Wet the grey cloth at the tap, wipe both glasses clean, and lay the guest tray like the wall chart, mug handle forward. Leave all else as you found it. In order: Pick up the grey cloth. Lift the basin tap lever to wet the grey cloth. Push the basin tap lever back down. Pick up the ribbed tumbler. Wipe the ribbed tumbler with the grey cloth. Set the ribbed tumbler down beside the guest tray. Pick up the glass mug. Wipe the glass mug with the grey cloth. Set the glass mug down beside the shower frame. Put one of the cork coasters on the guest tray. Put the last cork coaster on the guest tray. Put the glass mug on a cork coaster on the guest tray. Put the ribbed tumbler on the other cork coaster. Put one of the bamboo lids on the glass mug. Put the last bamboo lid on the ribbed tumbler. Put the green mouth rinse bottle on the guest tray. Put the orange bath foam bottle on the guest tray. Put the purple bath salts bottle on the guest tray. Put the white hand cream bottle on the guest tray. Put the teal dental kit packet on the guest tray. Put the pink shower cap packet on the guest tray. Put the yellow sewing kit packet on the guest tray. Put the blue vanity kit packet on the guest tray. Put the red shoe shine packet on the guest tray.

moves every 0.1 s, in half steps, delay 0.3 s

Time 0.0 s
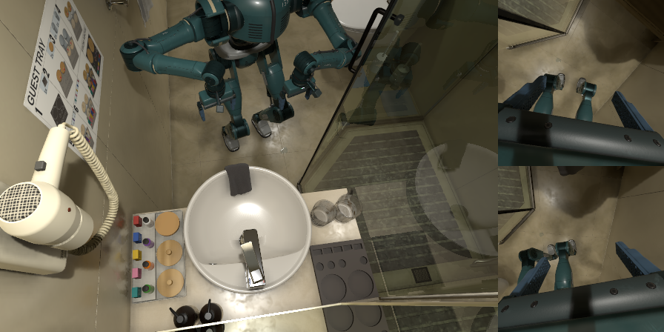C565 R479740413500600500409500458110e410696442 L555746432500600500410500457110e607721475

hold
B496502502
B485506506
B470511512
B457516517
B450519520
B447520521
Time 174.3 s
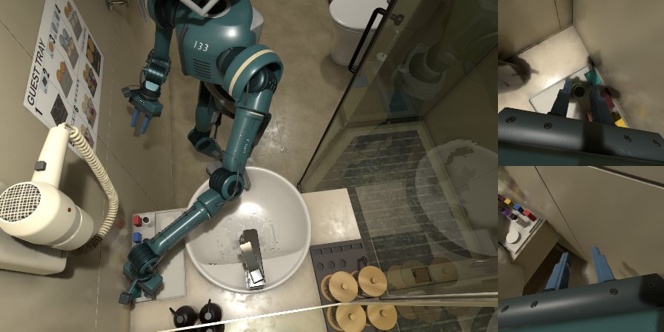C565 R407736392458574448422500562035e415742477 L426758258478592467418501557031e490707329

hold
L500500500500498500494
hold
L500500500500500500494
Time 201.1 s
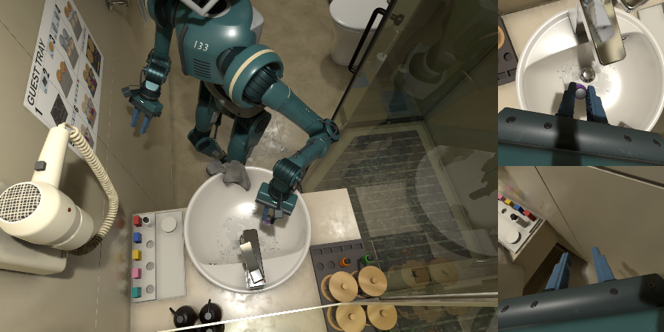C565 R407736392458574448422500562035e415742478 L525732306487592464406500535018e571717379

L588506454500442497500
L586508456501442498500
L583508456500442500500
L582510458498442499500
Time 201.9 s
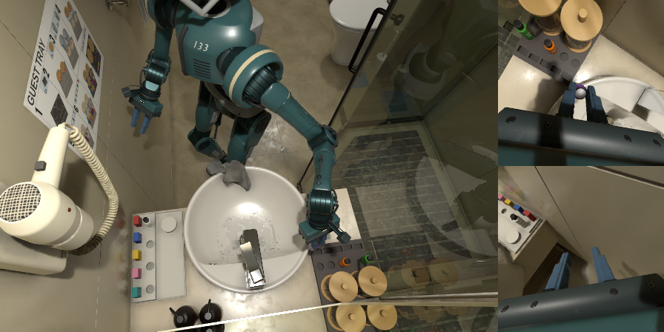C565 R407736392458574448422500562035e415742477 L563735287519592466412500452018e569718373

L555566474500448497500e485500471
L541568480498458499500e483504477
L526562488500472500500
L514542493500484500500
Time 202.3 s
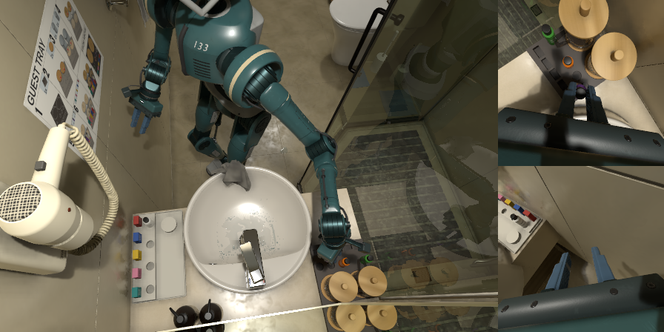C565 R407736392458574448422500562035e415742477 L578744280531592477440500420018e567717365

L505518497
L500504500
hold
hold
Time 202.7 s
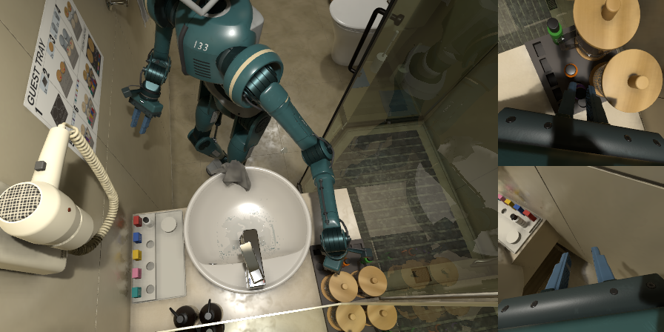C565 R407736392458574448422500562035e415742478 L584755277535592483456500410018e563718361

L499502502
L497506500498500499500
L497508500
L500508500
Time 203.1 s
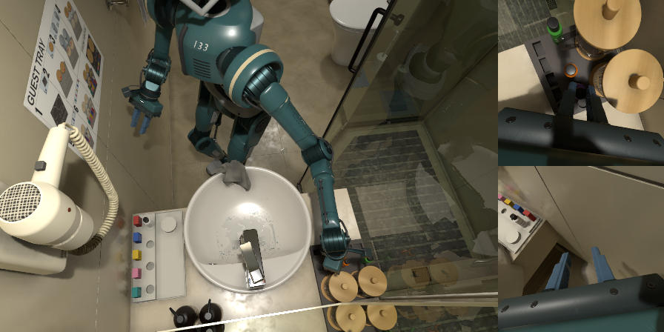C565 R407736392458575448422500562035e415742478 L583755277535592483455500411018e563718361

L503506500
L504506498
hold
L501502498
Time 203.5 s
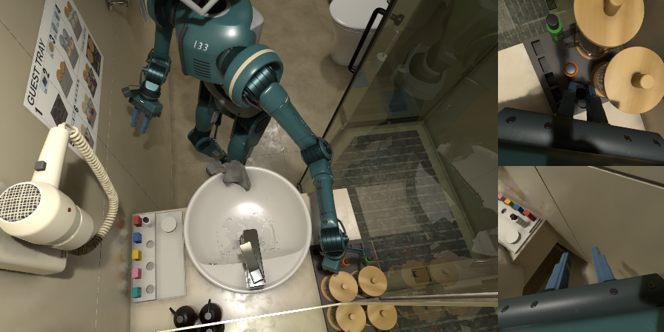C565 R407736392458574448422500562035e415742478 L583757277535592482455500411018e563719362

L500506500
L500510500
L499510502
hold
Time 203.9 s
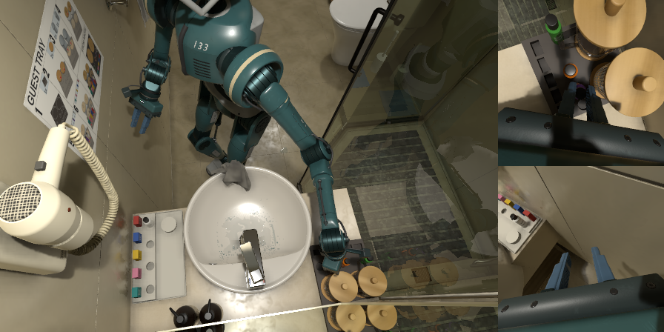C565 R407736392458574448422500562035e415742478 L584758277535592482455500411018e563719361

L500500500
hold
hold
hold
